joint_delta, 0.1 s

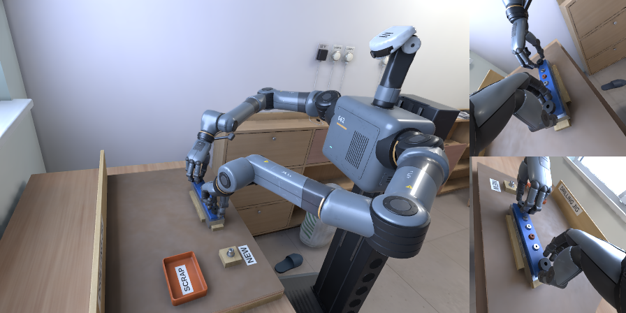R joints 54 67 -59 107 81 -48 -2, 599 -152 104, 0 0 -100, 62 79 0, 31, tips 17 23 123, 26 71 125, 6 71 124, -13 40 65. L joints 65 56 -70 106 87 -47 -11, 564 36 100, -1 0 -100, -33 95 1, 32, tips 17 -23 123, 26 -71 124, 6 -71 124, -13 -40 65. Torso joints 693. Base. Camera 711 678 637, -25 -85 -46, -97 22 12

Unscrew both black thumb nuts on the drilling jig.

R392453581557222417835499t500500500i500500500m500500500r500500500 L511435549378681369160501t500500500i500501500m500501500r500500502 B500500500
